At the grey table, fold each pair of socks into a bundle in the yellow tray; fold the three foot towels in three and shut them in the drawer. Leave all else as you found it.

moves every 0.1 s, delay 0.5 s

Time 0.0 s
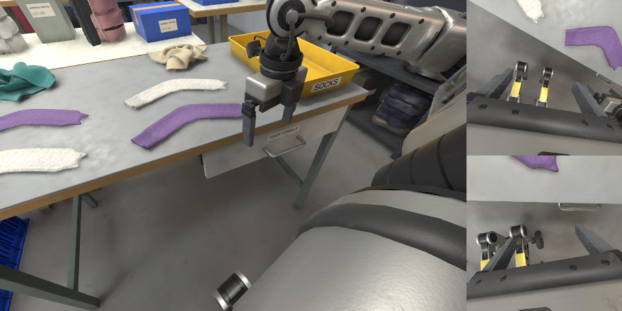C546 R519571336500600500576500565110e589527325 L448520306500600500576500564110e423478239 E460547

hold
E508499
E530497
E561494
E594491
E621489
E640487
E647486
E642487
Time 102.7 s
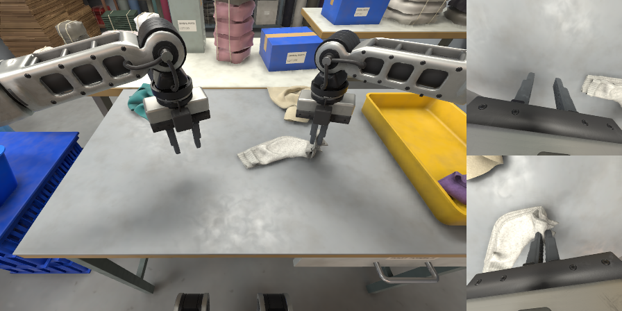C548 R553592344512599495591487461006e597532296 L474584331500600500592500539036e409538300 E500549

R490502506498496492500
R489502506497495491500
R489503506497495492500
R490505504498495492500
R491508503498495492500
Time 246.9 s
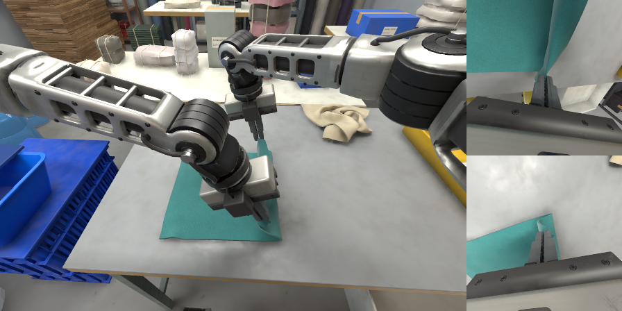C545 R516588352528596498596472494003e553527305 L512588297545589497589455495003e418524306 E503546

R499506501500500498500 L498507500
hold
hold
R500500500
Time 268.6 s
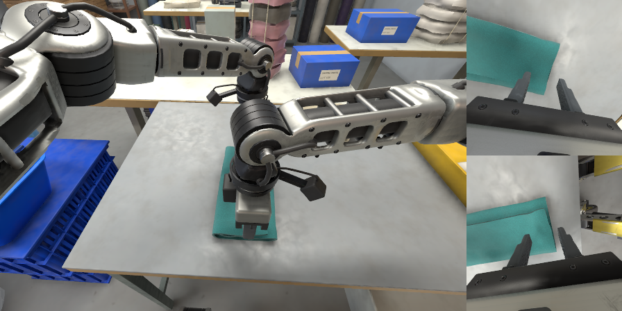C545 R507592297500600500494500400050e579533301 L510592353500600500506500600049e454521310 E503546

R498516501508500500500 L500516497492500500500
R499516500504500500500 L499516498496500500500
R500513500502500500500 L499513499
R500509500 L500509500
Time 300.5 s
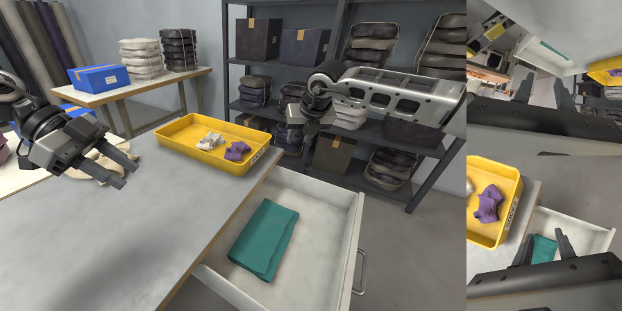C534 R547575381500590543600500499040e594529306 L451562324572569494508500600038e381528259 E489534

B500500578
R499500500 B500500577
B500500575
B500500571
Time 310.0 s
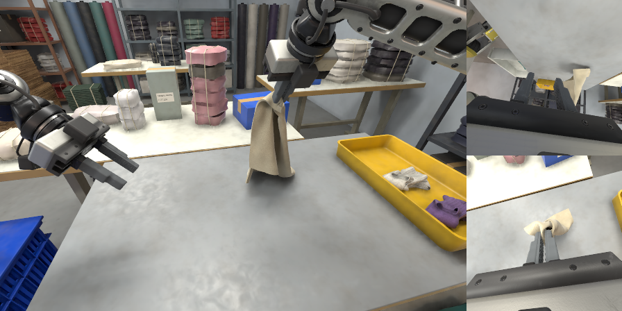C534 R523533359486582556597500523006e593513302 L451562324572569494508500600038e383528262 E489534

R482463475504494501500
R483464475504495502500
R487471480503496501500
R491479486502496501500
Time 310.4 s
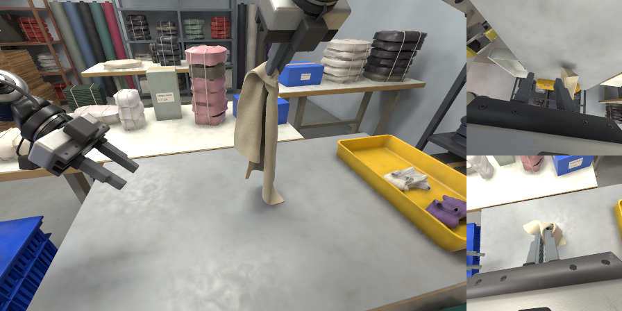C534 R516516348480578559595500531006e590505301 L451562324572569494508500600038e383528262 E489534

R495489493
hold
hold
hold
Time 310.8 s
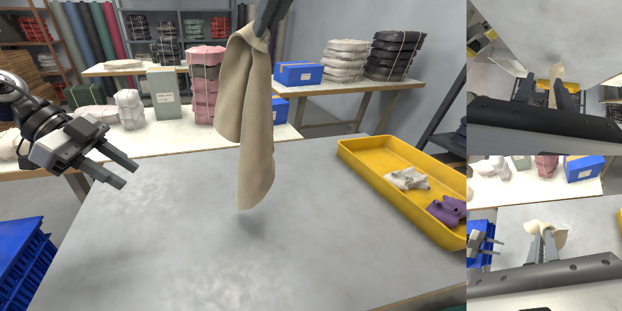C534 R509501338475574562593500538006e585497299 L451562324572569494508500600038e383528262 E489534

hold
hold
hold
hold
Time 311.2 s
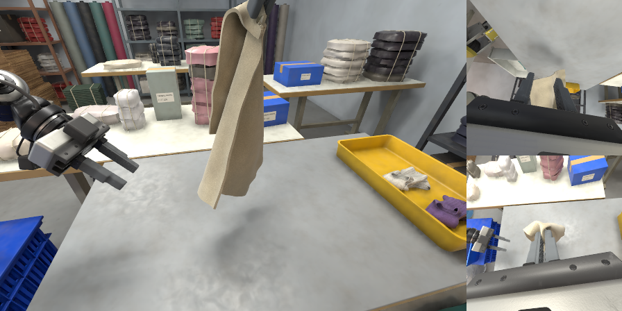C534 R508498336473574562592500540006e584496299 L451562324572569494508500600038e383528261 E489534

hold
hold
hold
hold
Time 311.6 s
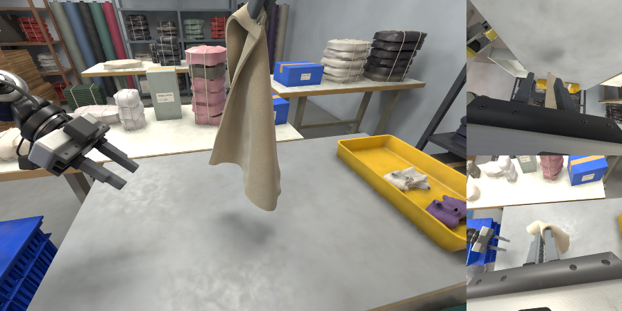C534 R508498336473574562592500540006e584496299 L451562324572569494508500600038e383528261 E489534

hold
hold
hold
hold
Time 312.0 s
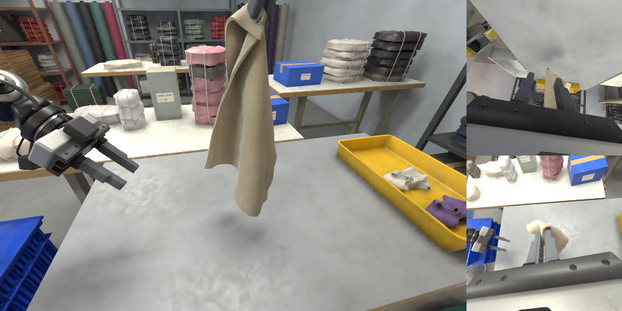C534 R508498336473574562592500540006e584496299 L451562324572569494508500600038e383528261 E489534

hold
hold
hold
hold
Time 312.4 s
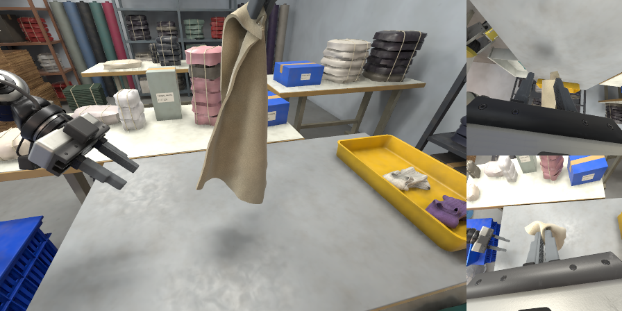C534 R508498336473574562592500540006e584496299 L451562324572569494508500600038e383528261 E489534

hold
hold
hold
hold
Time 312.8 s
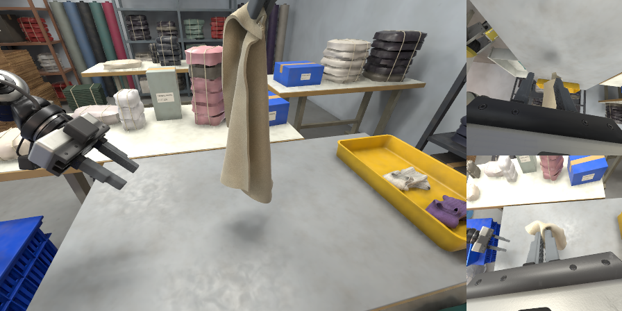C534 R508498336473574562592500540006e584496299 L451562324572569494508500600038e383528261 E489534

hold
hold
hold
hold
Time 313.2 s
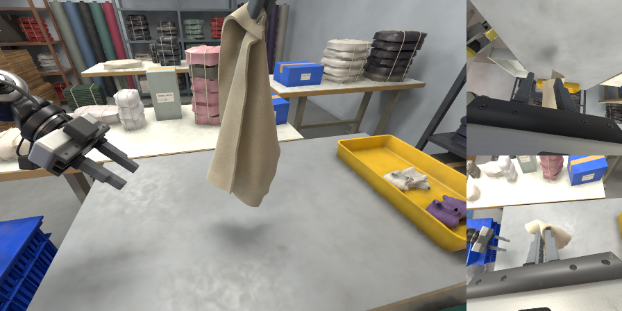C534 R508498336473574562592500540006e584496299 L451562324572569494508500600038e383528261 E489534

hold
hold
hold
hold
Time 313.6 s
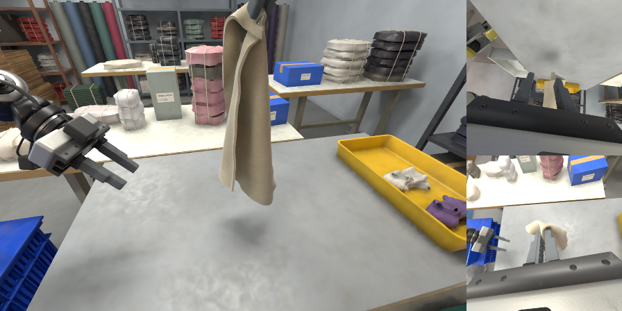C534 R508498336473574562592500540006e584496299 L451562324572569494508500600038e383528261 E489534

hold
hold
hold
hold
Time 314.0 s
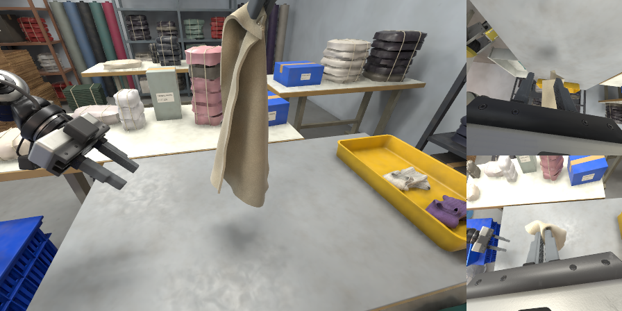C534 R508498336473574562592500540006e584496299 L451562324572569494508500600038e383528261 E489534

hold
hold
hold
hold
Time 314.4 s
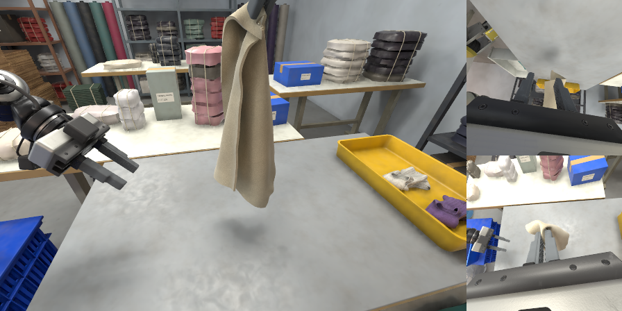C534 R508498336473574562592500540006e584496299 L451562324572569494508500600038e383528261 E489534

hold
hold
hold
hold
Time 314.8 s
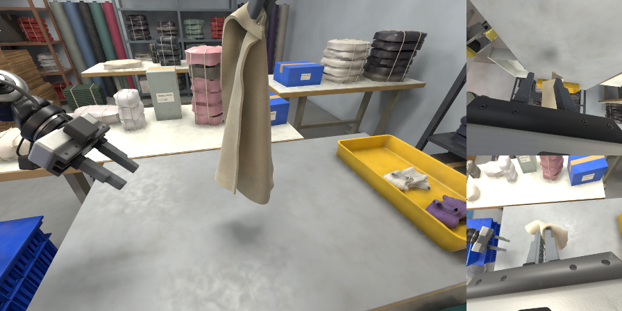C534 R508498336473574562592500540006e584496299 L451562324572569494508500600038e383528261 E489534

hold
hold
hold
hold
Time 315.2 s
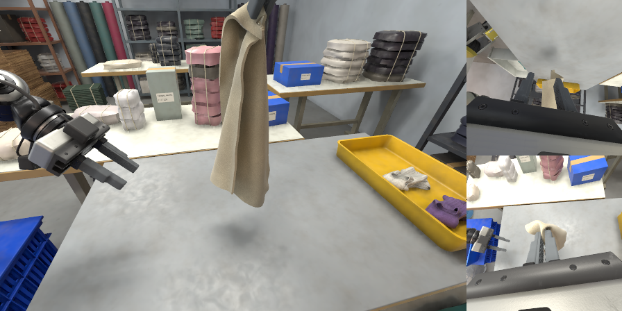C534 R508498336473574562592500540006e584496299 L451562324572569494508500600038e383528261 E489534

hold
hold
hold
hold
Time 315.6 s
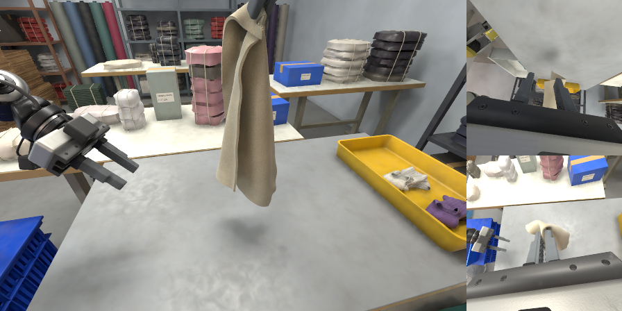C534 R508498336473574562592500540006e584496299 L451562324572569494508500600038e383528261 E489534

hold
hold
hold
hold
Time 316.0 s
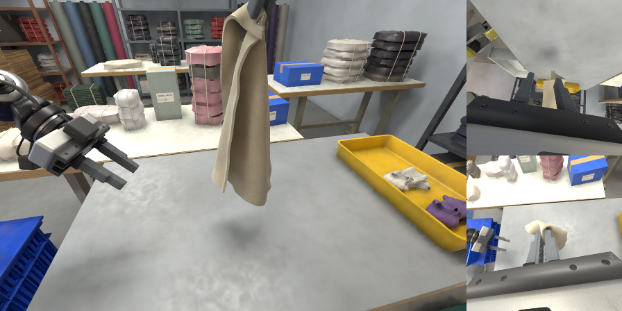C534 R508498336473574562592500540006e584496299 L451562324572569494508500600038e383528261 E489534

hold
hold
hold
hold
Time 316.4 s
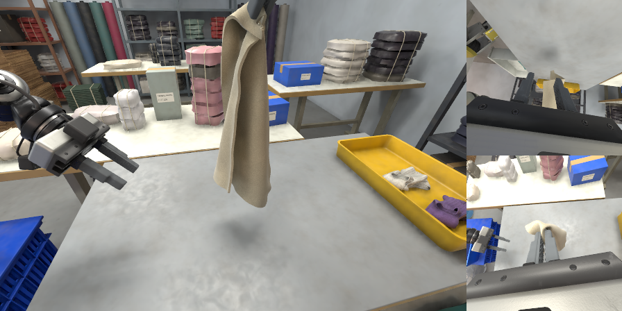C534 R508498336473574562592500540006e584496299 L451562324572569494508500600038e383528261 E489534

hold
hold
hold
hold
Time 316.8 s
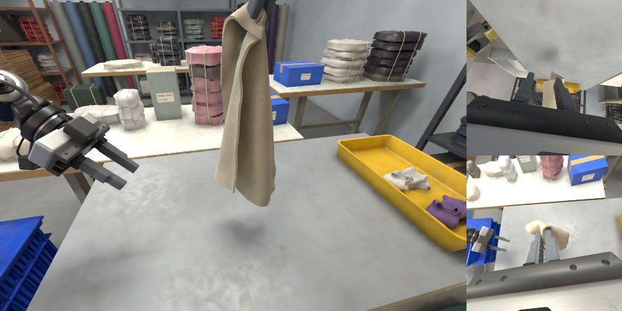C534 R508498336473574562592500540006e584496299 L451562324572569494508500600038e383528261 E489534

hold
hold
hold
hold
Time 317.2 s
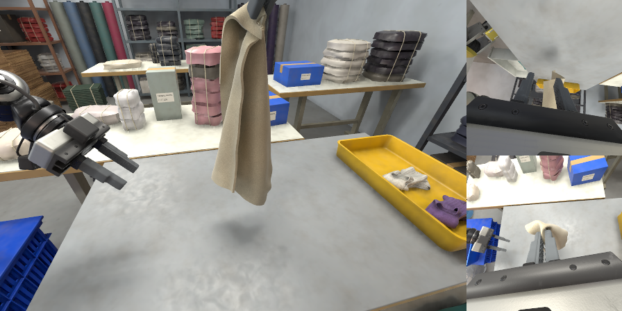C534 R508498336473574562592500540006e584496299 L451562324572569494508500600038e383528261 E489534

hold
hold
hold
hold
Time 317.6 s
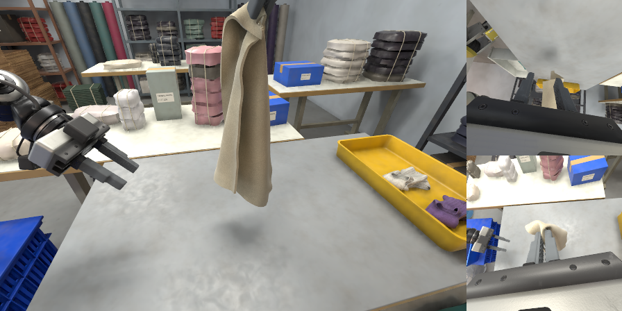C534 R508498336473574562592500540006e584496299 L451562324572569494508500600038e383528261 E489534

hold
hold
hold
hold
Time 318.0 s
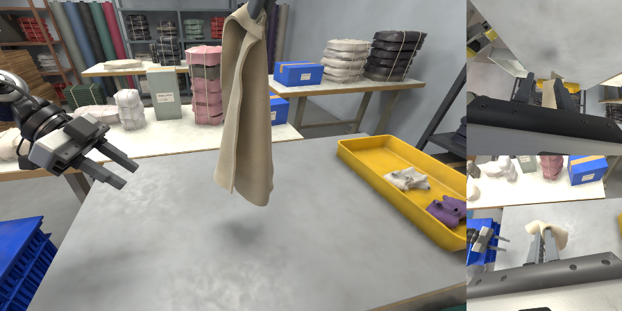C534 R508498336473574562592500540006e584496299 L451562324572569494508500600038e383528261 E489534

hold
hold
hold
hold
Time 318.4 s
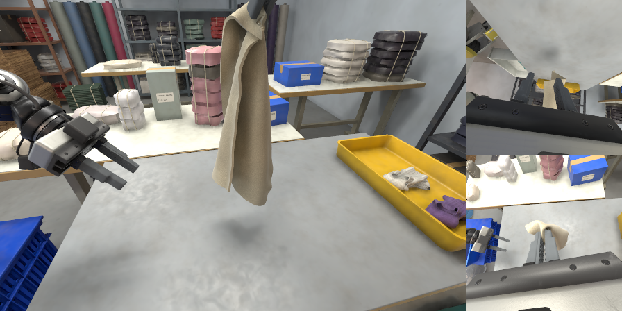C534 R508498336473574562592500540006e584496299 L451562324572569494508500600038e383528261 E489534

hold
hold
hold
hold
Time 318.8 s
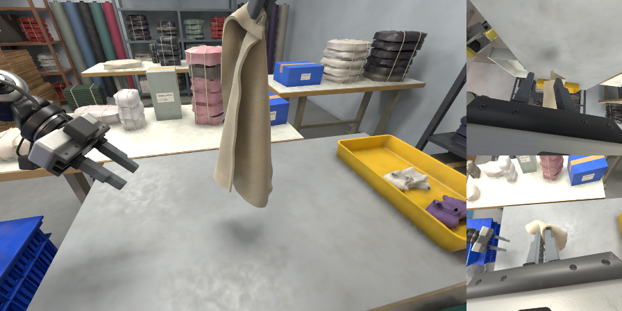C534 R508498336473574562592500540006e584496299 L451562324572569494508500600038e383528261 E489534

hold
hold
hold
hold
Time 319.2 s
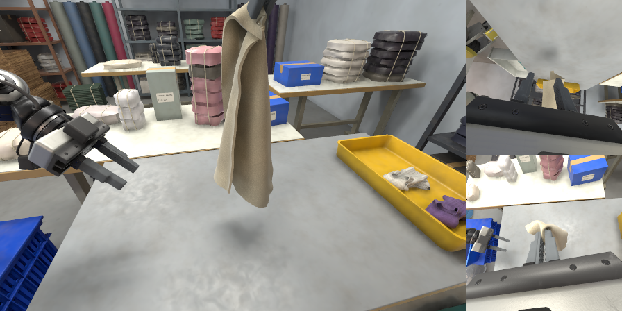C534 R508498336473574562592500540006e584496299 L451562324572569494508500600038e383528261 E489534

hold
hold
hold
hold
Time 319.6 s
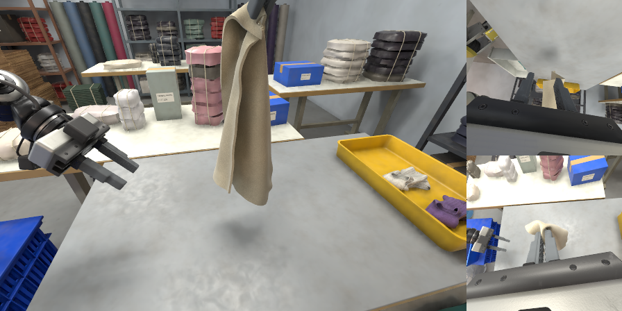C534 R508498336473574562592500540006e584496299 L451562324572569494508500600038e383528261 E489534

hold
hold
hold
hold
hold
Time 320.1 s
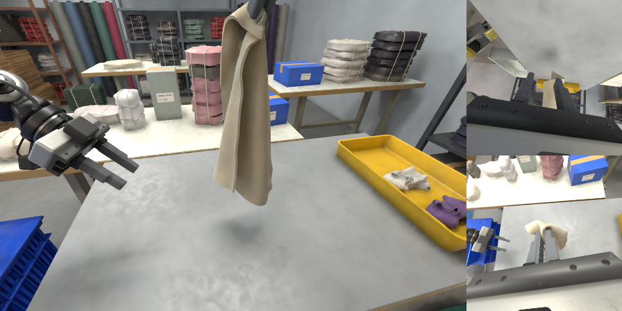C534 R508498336473574562592500540006e584496299 L451562324572569494508500600038e383528261 E489534

L506496505500498497500
L512492510500496494500
L516489514500495492500
L519486517501494490500
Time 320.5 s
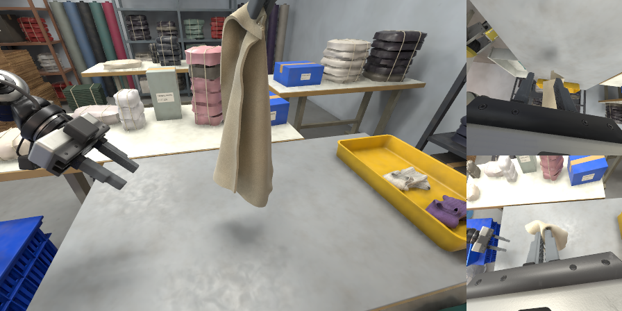C534 R508498336473574562592500540006e584496299 L451562324572569494508500600038e383528261 E489534

L521485519501493489500
L521485519501493489500
L521485519501493489500
L520485518500493489500
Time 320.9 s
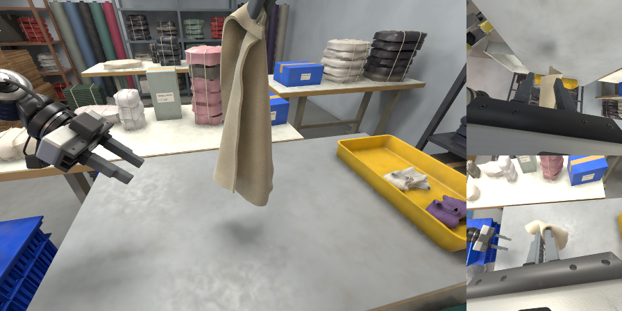C534 R508498336473574562592500540006e584496299 L454560327576565497504500600038e383528263 E489534

L515488515500495491500
L511491511501496493500
L506496505
hold
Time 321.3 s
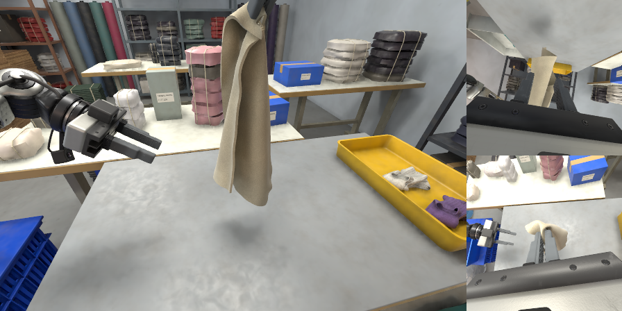C534 R508498336473574562592500540006e584496299 L463554335585552506494499600038e386530266 E489534

L500499500
hold
hold
hold
